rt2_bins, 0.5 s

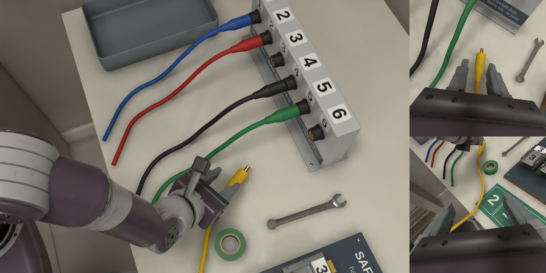R 309 -55 939, 34 72 -61, 89 -45 -4, 94. L 465 223 863, 59 44 -68, 59 -81 -2, 37. Camera 417 -37 1690, 3 40 -91, 98 -19 -5

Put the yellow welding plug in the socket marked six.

0 128 128 128 128 128 128 0 146 135 105 124 117 129 155
